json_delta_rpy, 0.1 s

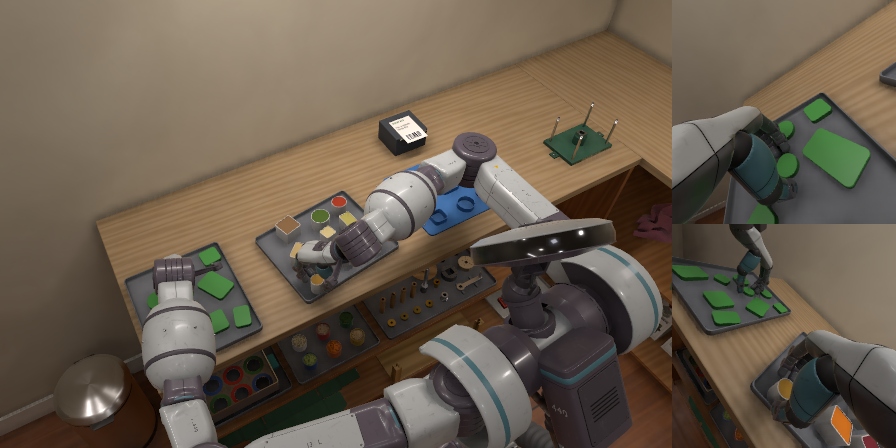R 585 239 48, 0 -1 -100, 94 34 -1, 41, tips 21 27 153, 34 89 155, 9 89 154. L 764 541 24, 0 1 -100, -100 0 0, 47, tips 21 -24 153, 34 -91 154, 9 -91 154. Base. Camera -148 640 1248, 55 -35 -76, -55 -84 -1

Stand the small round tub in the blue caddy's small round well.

{"right": {"position": {"x": 0.1, "y": -0.1, "z": -0.3}}}
